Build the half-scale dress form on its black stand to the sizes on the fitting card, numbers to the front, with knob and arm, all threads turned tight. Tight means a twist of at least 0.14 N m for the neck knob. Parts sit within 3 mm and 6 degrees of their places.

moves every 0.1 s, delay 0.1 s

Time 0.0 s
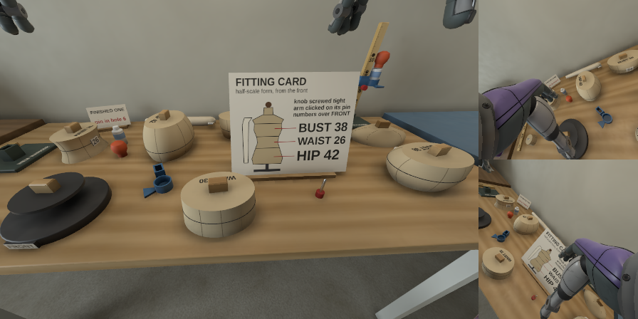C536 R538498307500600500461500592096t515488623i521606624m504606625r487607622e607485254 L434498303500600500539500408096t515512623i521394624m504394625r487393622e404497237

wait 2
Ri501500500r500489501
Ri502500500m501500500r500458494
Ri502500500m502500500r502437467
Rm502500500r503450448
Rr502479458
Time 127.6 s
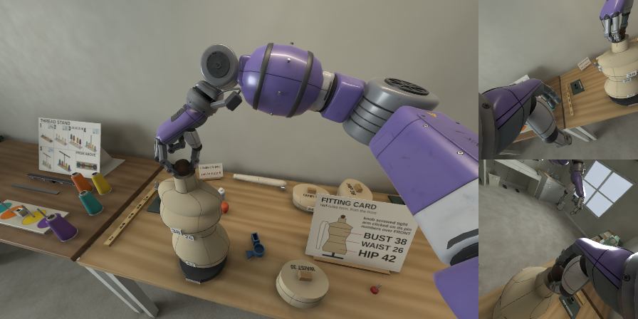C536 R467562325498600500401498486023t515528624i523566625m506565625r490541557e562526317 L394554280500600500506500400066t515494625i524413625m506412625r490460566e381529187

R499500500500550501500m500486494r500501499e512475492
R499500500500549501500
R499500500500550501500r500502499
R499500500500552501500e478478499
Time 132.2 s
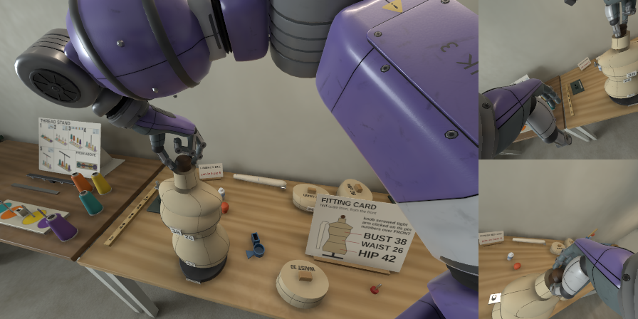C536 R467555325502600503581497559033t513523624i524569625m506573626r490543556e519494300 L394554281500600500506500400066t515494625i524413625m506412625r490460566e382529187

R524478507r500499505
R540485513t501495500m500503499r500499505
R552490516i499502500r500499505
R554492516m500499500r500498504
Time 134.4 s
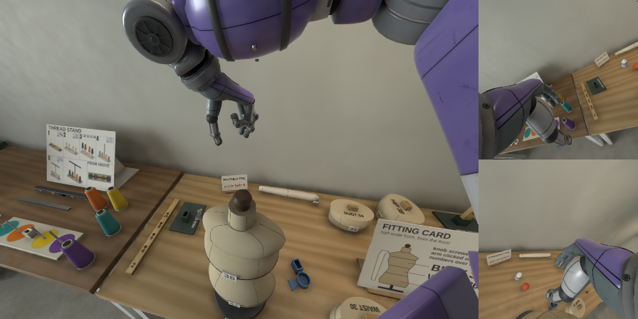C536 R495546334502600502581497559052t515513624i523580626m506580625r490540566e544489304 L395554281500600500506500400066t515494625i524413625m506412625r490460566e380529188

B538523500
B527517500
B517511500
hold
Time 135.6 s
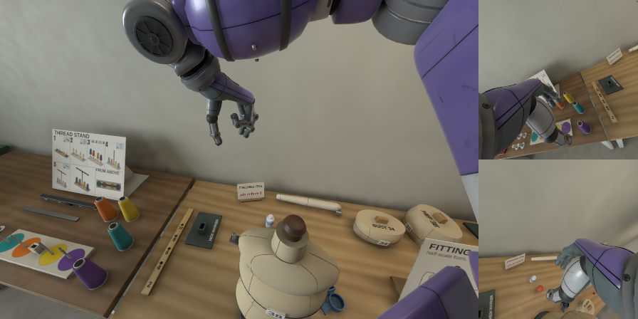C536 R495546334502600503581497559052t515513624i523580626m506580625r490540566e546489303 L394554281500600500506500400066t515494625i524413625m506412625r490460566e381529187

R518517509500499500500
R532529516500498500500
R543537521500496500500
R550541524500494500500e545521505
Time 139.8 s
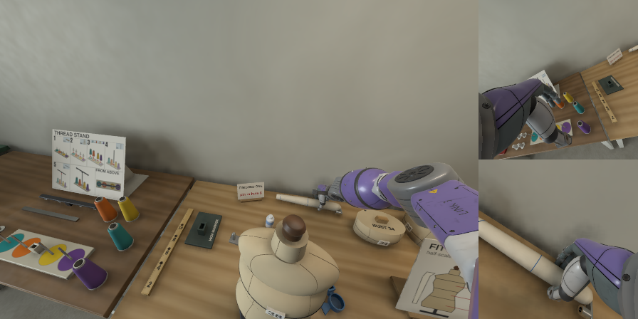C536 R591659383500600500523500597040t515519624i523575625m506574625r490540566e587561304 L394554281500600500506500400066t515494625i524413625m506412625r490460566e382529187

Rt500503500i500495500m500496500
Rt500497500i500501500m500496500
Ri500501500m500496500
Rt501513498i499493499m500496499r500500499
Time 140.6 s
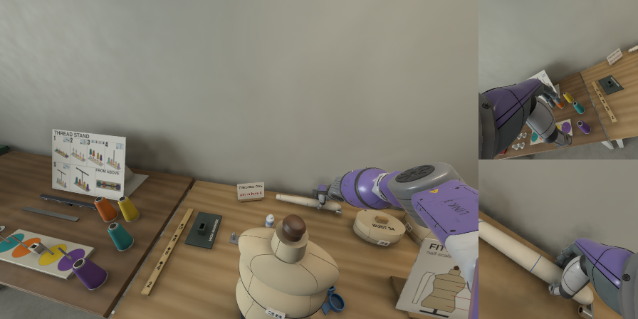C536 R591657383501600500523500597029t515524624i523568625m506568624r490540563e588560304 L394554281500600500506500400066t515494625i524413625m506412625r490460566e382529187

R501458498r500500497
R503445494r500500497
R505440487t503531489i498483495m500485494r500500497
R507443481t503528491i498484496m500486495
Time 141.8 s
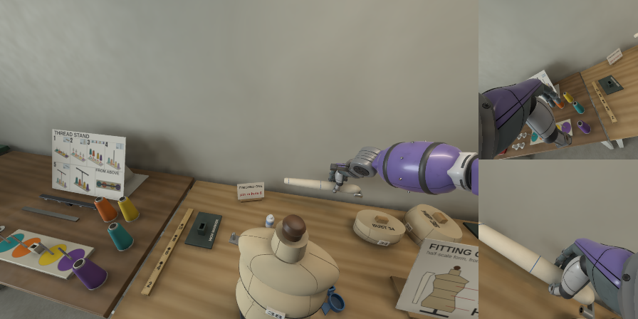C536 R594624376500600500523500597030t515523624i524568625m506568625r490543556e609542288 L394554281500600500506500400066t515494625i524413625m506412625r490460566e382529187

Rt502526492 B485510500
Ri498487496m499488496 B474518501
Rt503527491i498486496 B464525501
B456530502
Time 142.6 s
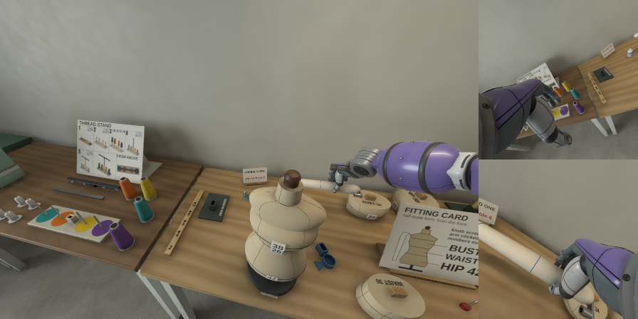C536 R594624376500600500523500597029t515524624i524568625m506568625r489543555e609542288 L394554281500600500506500400066t515494625i524413625m506412625r490460566e382529187

R500500500t503523493m500490496 B460528501
B469522501
B478515501
B488508500
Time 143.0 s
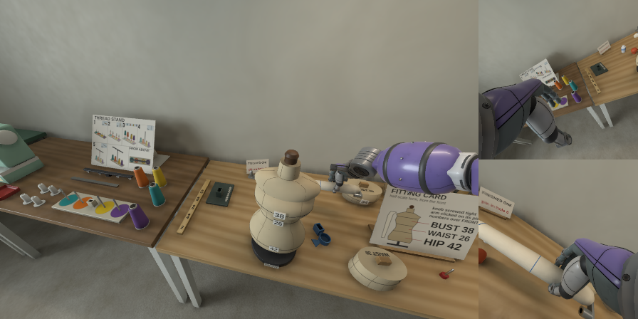C536 R594624376500600500523500597030t516524624i523568625m506568625r489543555e609542289 L394554281500600500506500400066t515494625i524413625m506412625r490460566e382529187

Rt502525493m500490497
hold
hold
hold
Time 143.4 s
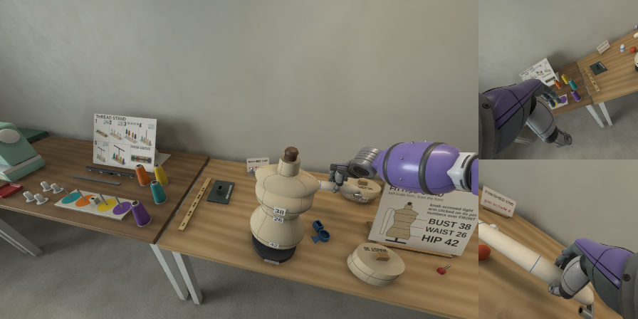C536 R594624376500600500523500597030t516524624i523568625m507568625r489543555e609542287 L394554281500600500506500400066t515494625i524413625m506412625r490460566e381529186

Rt502523493i499488497
hold
Rm499490497
Rt502522494
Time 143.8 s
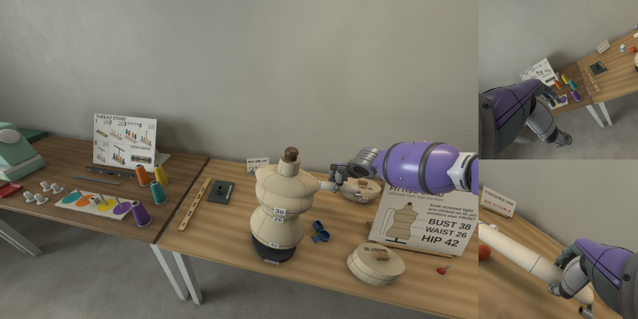C536 R594624376500600500523500597030t516524624i524568625m506568625r489543555e609542288 L394554281500600500506500400066t515494625i524413625m506412625r490460566e381529187

hold
hold
R496489500
R490476500500499499500
R482458500499496496500
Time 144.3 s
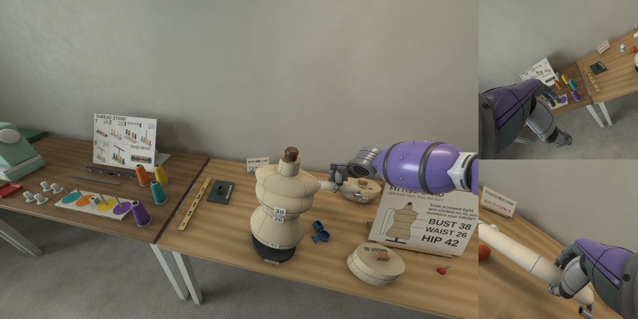C536 R593621376500600500523500597030t516524624i524568625m506568625r489543555e610541287 L394554281500600500506500400066t515494625i524413625m506412625r490460566e381529187

R474446502498494494500
R467443505498492491500
R461444509498489489500
R457449512498487486500
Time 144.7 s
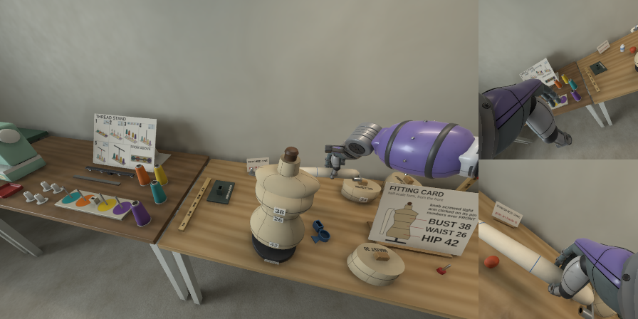C536 R582600377510599499514500599030t516524624i524568625m506568625r489543555e608538289 L394554281500600500506500400066t515494625i524413625m506412625r490460566e381529187

R456455514499485484500e476485529
R453462515500484483500
R453468515501484482500
R450473515502483481500
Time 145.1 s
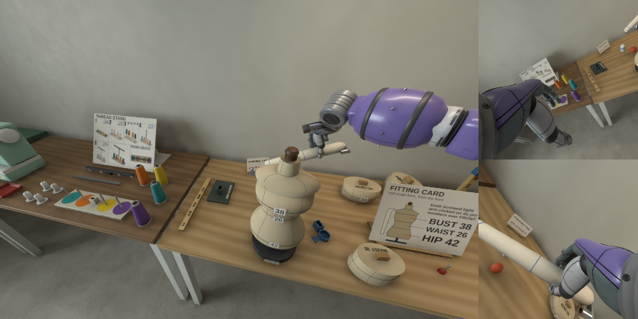C536 R565582382532595503493500600030t516524624i524568625m506568625r489543555e598532300 L395554280500600500506500400066t515494625i524413625m506412625r490460566e382529187

R450478514503482481500
R449483513504482481500
R448486511506482482500e465489520
R447490509507481482500e466491517
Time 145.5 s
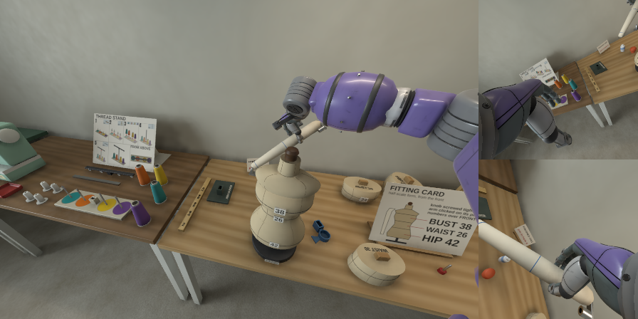C536 R545573388554582518468500595030t516524624i524568625m506568625r489543555e583527310 L395554280500600500506500400066t515494625i524413625m506412625r490460566e381529187

R447494507509481482500e466493515
R446500503510481482500
R446503500511481483500
R446506494512481484500
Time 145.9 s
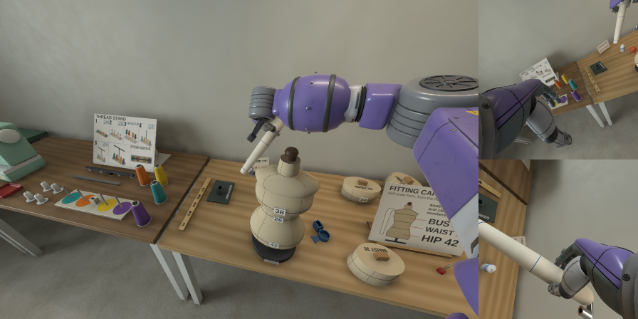C536 R523571392565562544444500583030t516524624i524568625m506568625r489543555e569526315 L394554281500600500506500400066t515494625i524413625m506412625r490460566e381529187

R449510489513482485500e472504508
R450515482513482486500e473506507
R453517475513482487500e475509506
R457522467514483489500e477514505
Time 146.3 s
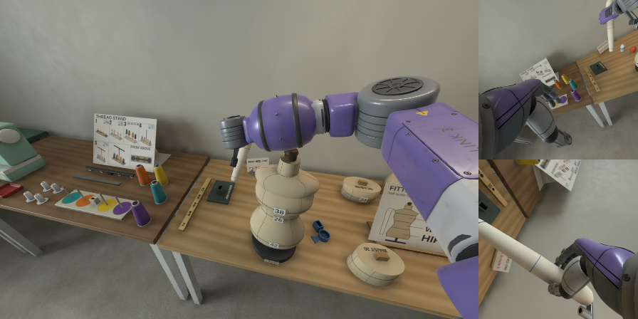C536 R502574387560538570424500565030t516524624i524568625m506568625r489543555e557529318 L394554281500600500506500400066t515494625i524413625m506412625r490460566e381529187

R463523461514484490500e478515504
R470526453514485491500e479517503
R477528448513486492500e481522502
R487526445511488495500e491532500
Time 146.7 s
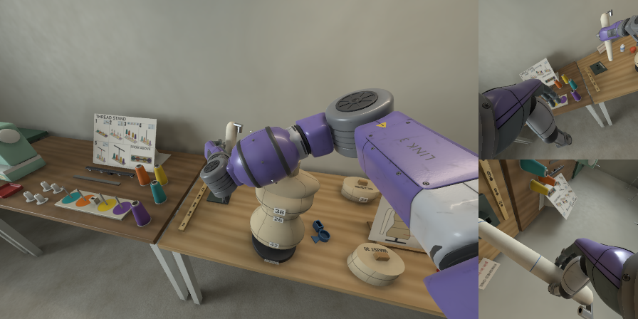C536 R487583370546514588411500546030t516524624i524568625m506568625r489543555e549536319 L394554281500600500506500400066t515494625i524413625m506412625r490460566e382529187

R496527443509490496500e501544498
R508523452507494497500e512544495
R516517466504497498500e519537493
R521510484502499499500e526524492
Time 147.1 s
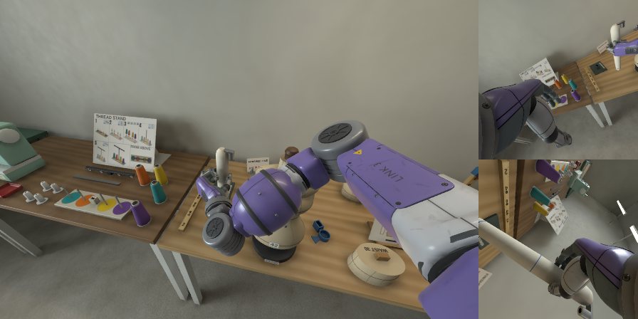C536 R486592349535502594406500535030t516524624i524568625m506568625r489543555e553552318 L394554281500600500506500400066t515494625i524413625m506412625r490460566e382529187

R524509496501499499500t501522494i498489497m500491497e530517492
R525505507e533509491
R525505511
R519501511
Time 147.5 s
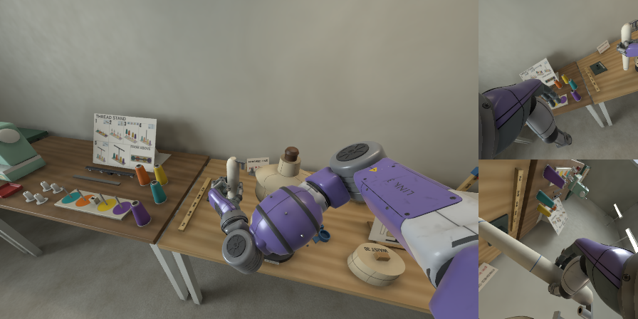C536 R496595348534500594406500534030t516524624i523568625m506568625r489543555e565557315 L394554281500600500506500400066t515494625i524413625m506412625r490460566e382529187

R513501507
R506501504t501523494i499488497
R503501502
hold
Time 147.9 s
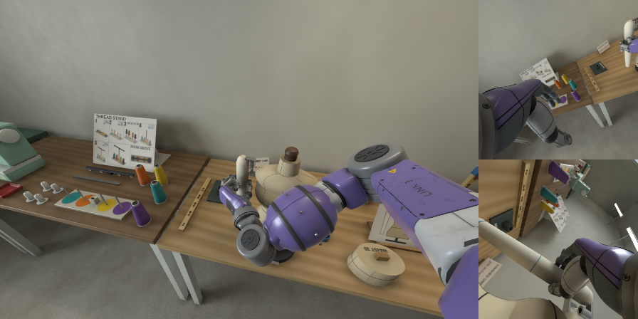C536 R500596351534500594406500534030t515524624i523568625m506568625r489543555e569556314 L394554281500600500506500400066t515494625i524413625m506412625r490460566e382529187

hold
Rt501522494
hold
Rt501520494i499489497m500492497
R499501500500501500500
R498503500
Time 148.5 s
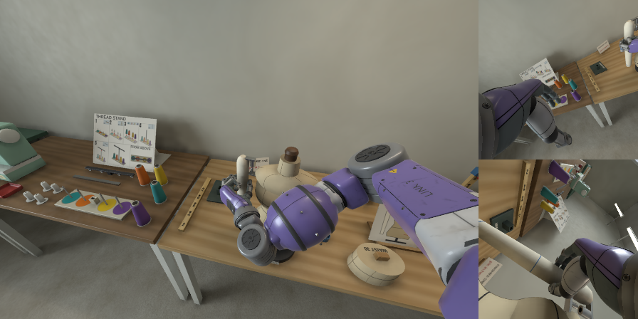C536 R501596351534500594406500534030t515524624i524568625m507569625r489543555e569556314 L394554281500600500506500400066t515494625i524413625m506412625r490460566e381529187

R499505500500501499500t502522494m499490497
R500505499t502524492i498487496m499489496
R501506499500500499500t502525492
R501506499499500499500
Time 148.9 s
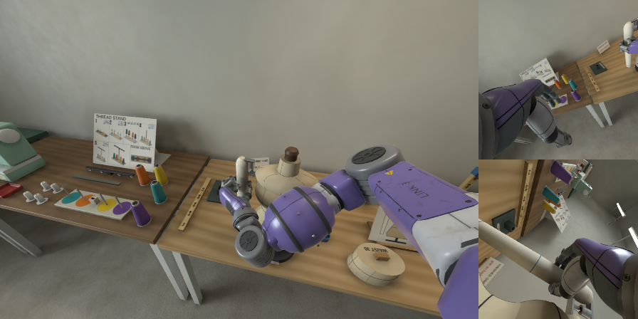C536 R500598351535500594406501535030t515524624i524568625m506569625r489543555e568558314 L394554281500600500506500400066t515494625i524413625m506412625r490460566e382529187

R501506500499500498500t503526492i498486496m500488496
R500506500
R501506499499499499500
R501506499499499499500t502525492m499489496
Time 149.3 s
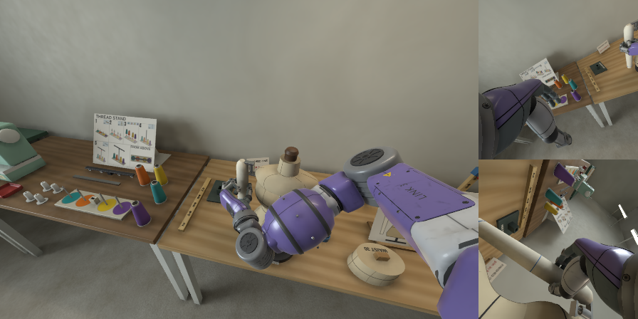C536 R501601351535500594406503535029t516524624i523568625m507568625r489543555e568559314 L394554281500600500506500400066t515494625i524413625m506412625r490460566e381529187

R501505500500499498500
R501505500t502523493i499487497m499490497
hold
R500501500
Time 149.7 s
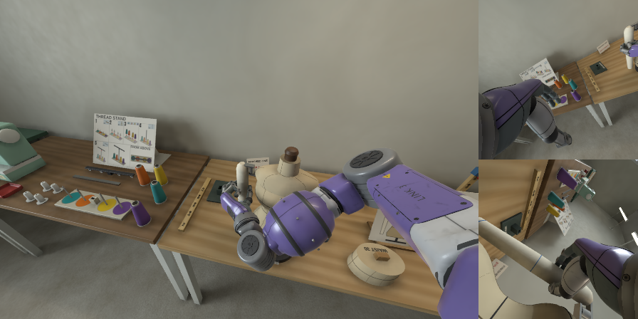C536 R501603351534500594406505534030t515524624i523568625m506569625r489543555e568559313 L394554281500600500506500400066t515494625i524413625m506412625r490460566e381529187

R500500500499500500500t502522494i499488497
Rt502521494m500491497e498497502
R500500500t502520495i499489497
hold
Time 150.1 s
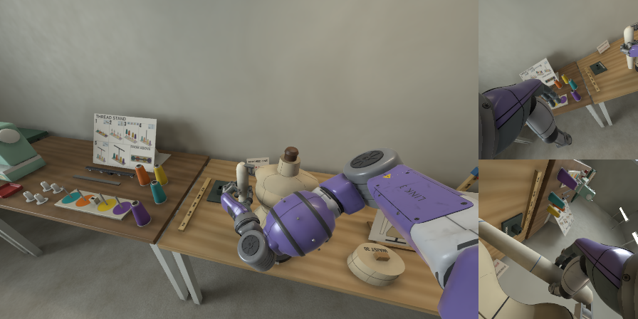C536 R501603351534500594406505534030t515524624i524568626m506569625r489543555e567558314 L394554280500600500506500400066t515494625i524413625m506412625r490460566e381529187

Rt501513497i499493498m500494498
Rt500503500i500499500m500499500
Rt500500499i500501500m500501500
Rt500499500i500502500m500502500
Rt500499500i500502500m500502500
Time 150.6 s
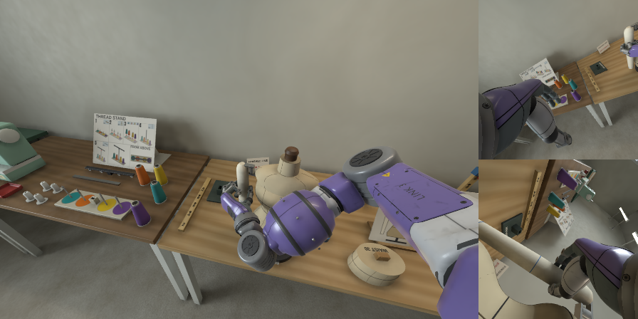C536 R501603351534500594406505534033t515522624i524570626m506570626r489543555e567558314 L395554280500600500506500400066t515494625i524413625m506412625r490460566e382529187

Rt500498500i500503500m500503500
R499500498t500495500i500507500m500506500r500499503
R497500493t500490500i500511500m500511500r501498506
R494500484t500492500r501497506e496512497
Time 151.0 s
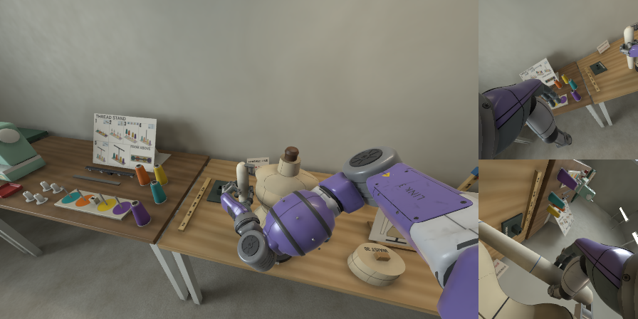C536 R501603350534500594406505534042t515518624i524575626m506575626r489542557e567559314 L395554280500600500506500400066t515494625i524413625m506412625r490460566e381529187

R489499474r500499506e493519495
R484498467r500500505e489525493
R481495467e484525494
R482494472e485522494
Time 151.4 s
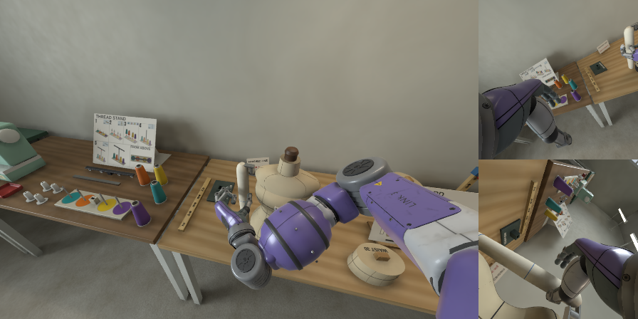C536 R496602339534501594406505534056t515511624i524582626m506582626r490540565e563568312 L394554281500600500506500400066t515494625i524413625m506412625r490460566e381529187

R486495480e488518495
R492496489e493511496
R497499495e497506498
hold
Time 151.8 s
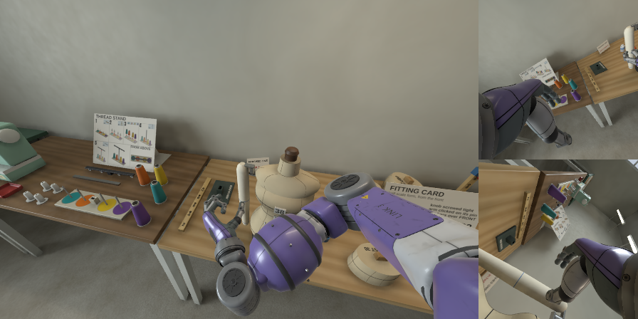C536 R491600332534501594406505534056t515511624i524582626m506582626r490540566e560573310 L395554280500600500506500400066t515494625i524413625m506412625r490460566e382529187

hold
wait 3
Rt500499500i499502500m500498499
Rt500493501i497509501m499484492
Rt500485500i494517500m498470477
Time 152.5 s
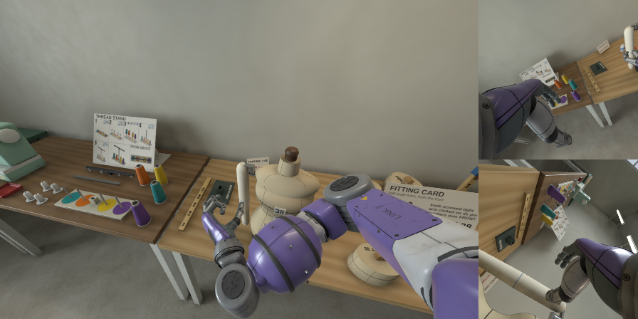C536 R491600332534500594406505534057t515509625i523585626m506577623r490540566e560573310 L394554280500600500506500400066t515494625i524413625m506412625r490460566e382529187

Rt500480499i494517499m499467463
Rt500484498i494513497m501479463
Ri497507498
Rm501497490
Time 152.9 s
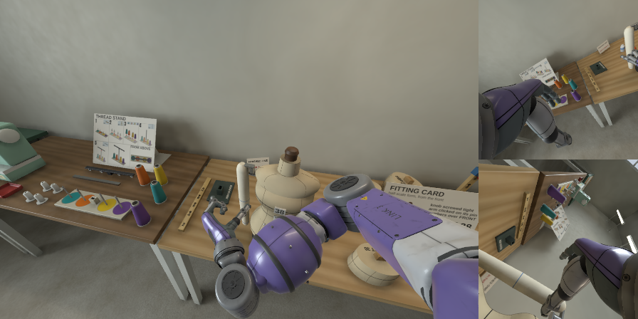C536 R491600332534500594406505534070t515489623i516603625m506544581r490540566e560573310 L394554280500600500506500400066t515494625i524413625m506412625r490460566e382529187

Rm501499494
Rt500501500i499499500m500500495
R501499500502500504500t500506501i499493501e503504496
R502496501504500510500t500511501i500488501e509511491
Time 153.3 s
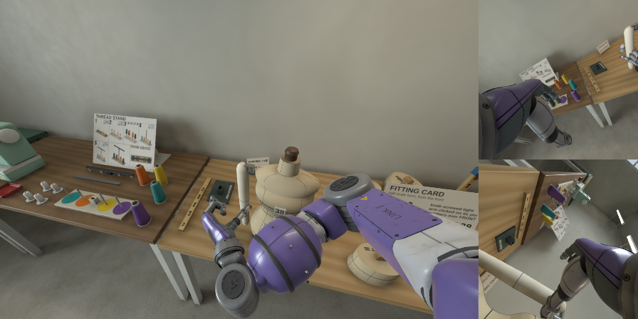C536 R491600332534500594406503534066t515490624i515600626m506543574r490540566e560573309 L394554281500600500506500400066t515494625i524413625m506412625r490460566e382529187

R504494501507500518500t500515501i500491500e516519485
R507492501509500525500t500513500i500494499e519525479
R508490501511500528500t500512500i500493499e517523479
R508489501512500529500t500513500i500490500e513521480
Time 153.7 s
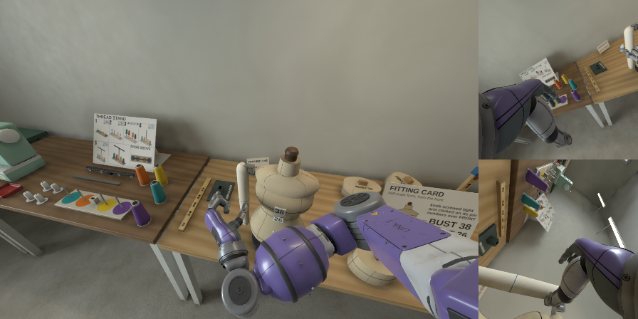C536 R494597332534501594410470533044t515507624i515589626m506543574r490540566e567582302 L394554281500600500506500400066t515494625i524413625m506412625r490460566e381529187

R508489501512500529500t500505500i500489500e509521479
R508489502512500529500t500503500i500495500e506520480
R508489501512500529500t500502500i500495500e503521479
R507490501511500530500e500524476
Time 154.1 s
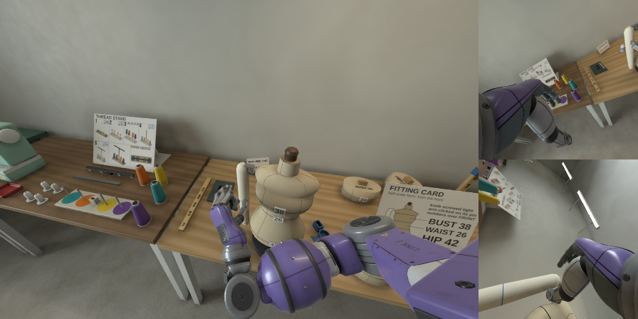C536 R497592333534500594432431525032t515514624i515579626m506543574r490540566e570590294 L394554281500600500506500400066t515494625i524413625m506412625r490460566e381529187

R507490501511500529500t500503500e497523476
R508489502512500529500t500505499i500493499e493521477
R508489501512500529500t500499500i500499500e490521476
R508490501511500529500t500501500i500501500e486522474
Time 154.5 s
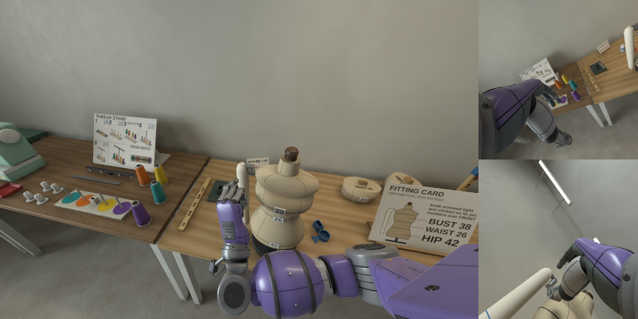C536 R500588334534500594467407512026t515518624i515573625m506543574r490540566e567600284 L394554281500600500506500400066t515494625i524413625m506412625r490460566e381529187

R508491506510500527500t500499500e486519476
R510492513509500522500e487512485
R511494520506500515500e493503497
R511497523503500507500
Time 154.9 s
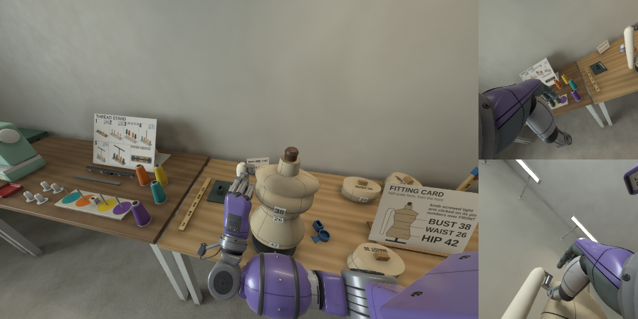C536 R504585338534500594498400501028t515517624i515576625m506543574r490540566e563605278 L394554281500600500506500400066t515494625i524413625m506412625r490460566e382529187

R509499523
R508500521
R506500516500500500500
R504500511
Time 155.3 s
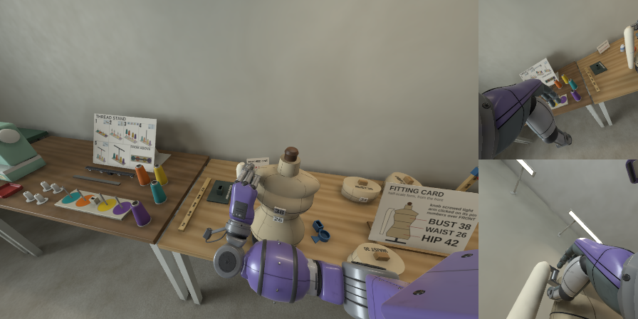C536 R507584347534499594500400500028t515517624i515576625m506543574r490540566e564603281 L394554281500600500506500400066t515494625i524413625m506412625r490460566e381529187

R502500505
hold
R500500500
hold
Rt500501500i500499500
Rt500507500i500493500
Rt500512500i500488500
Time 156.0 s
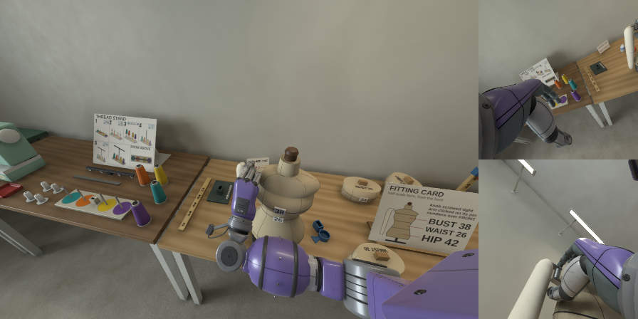C536 R508584348534500594500400500027t515517624i515576625m506543574r490540566e564603281 L394554281500600500506500400066t515494625i524413625m506412625r490460566e381529187

Rt500511500i500492500
Rt501502499i501494498
Rt502512496i503482494m500500498r500500498
Rt503525490i505469488m500500497r500500497
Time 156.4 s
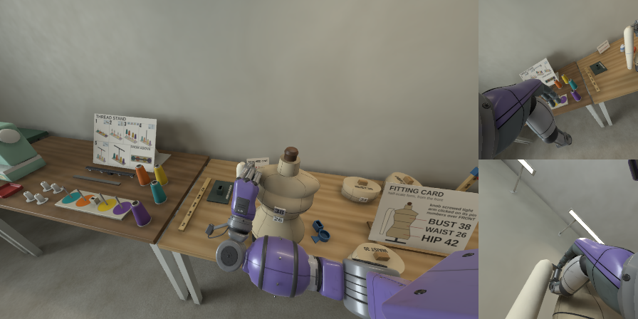C536 R508584348534499594500400499016t515527624i515571625m506543574r490540566e564603281 L394554281500600500506500400066t515494625i524413625m506412625r490460566e381529187

Rt503532486i505464484m500500497r500500497
Rt503531487m500500497r500500497
Rt503533486i503463483m501500497r500500497
Rm501500497r500500497
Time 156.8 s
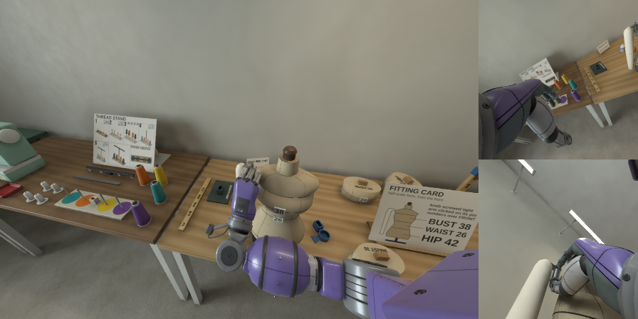C536 R508584348534499594500400499012t516529623i517569625m506543570r490541562e564603281 L394554281500600500506500400066t515494625i524413625m506412625r490460566e381529187

Rm500500497r500501497
Rm500500497r500501497
Rm500500497
Rm500500497r500501498
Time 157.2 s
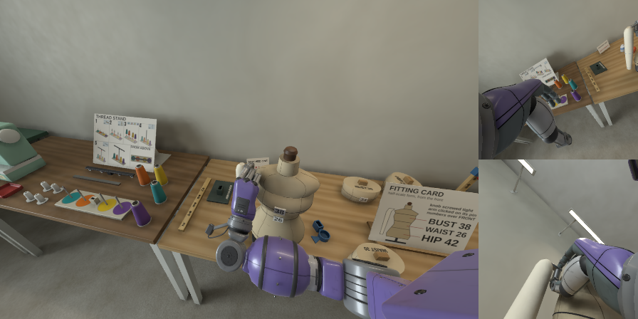C536 R508584348534499594500400499012t515529623i515569625m506543566r490541558e564603281 L394554281500600500506500400066t515494625i524413625m506412625r490460566e381529187

Rm500501498
Rr500501499
Rm500501499
Rm500501499
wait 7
Rt504533486
hold
